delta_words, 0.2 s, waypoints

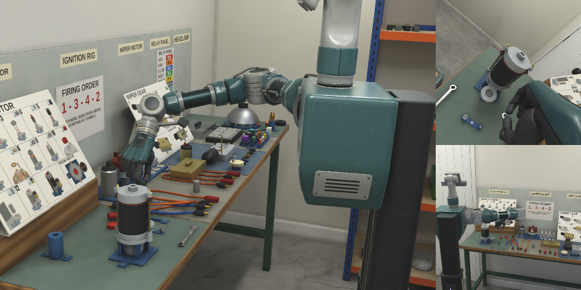R -189 518 1338, 1 100 0, -29 0 -96, 0, tips 17 35 107, 19 54 108, 7 44 65, -10 42 58, -22 41 53. Base. Camera 656, 1 28 96, 100 -4 0

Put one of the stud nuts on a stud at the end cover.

R left 6 up 38 near 17 ccw 7 open 1t500503498i501497498m500500502r500500501l501499501 B500500500
